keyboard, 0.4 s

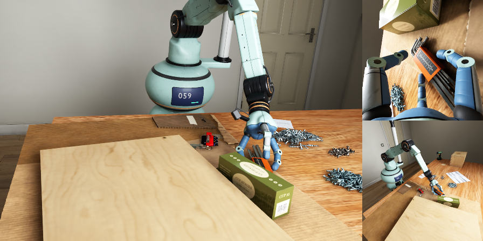R 237 374 780, -5 63 -78, 1 78 63, 68, tips 0 -43 146, 37 20 147, -37 19 146. Camera 1185, 2 32 95, 100 -5 0

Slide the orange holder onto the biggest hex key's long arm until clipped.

> d2 r41 w16 z10 index -1 -3 -1 middle 3 -4 0
